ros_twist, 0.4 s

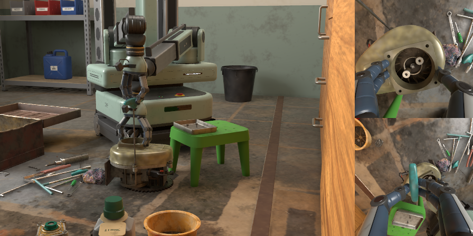R 655 -360 341, -4 -2 -100, -91 -42 4, 10, tips 0 -14 144, 12 13 146, -12 13 146. L 550 -329 169, 13 -15 -98, -82 -58 -2, 88, tips 0 51 146, 12 -55 147, -12 -53 147. Camera 1989 -900 585, -87 45 -21, 46 89 0

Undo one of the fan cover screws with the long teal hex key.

right_twist: {linear: {x: -0.002, y: 0.001, z: -0.007}, angular: {x: 0.00, y: 0.00, z: 0.00}}
right_gripper: {position: 0.000}
right_thumb: {thumb_x: 0.000, thumb_y: 0.000, thumb_z: 0.000}
right_index: {index_x: 0.000, index_y: 0.000, index_z: 0.000}
right_middle: {middle_x: 0.000, middle_y: 0.000, middle_z: 0.000}
left_twist: {linear: {x: 0.000, y: 0.000, z: 0.000}, angular: {x: 0.00, y: 0.00, z: 0.00}}
left_gripper: {position: 0.073}
left_thumb: {thumb_x: 0.000, thumb_y: 0.000, thumb_z: 0.000}
left_index: {index_x: 0.000, index_y: 0.000, index_z: 0.000}
left_middle: {middle_x: 0.000, middle_y: 0.000, middle_z: 0.000}
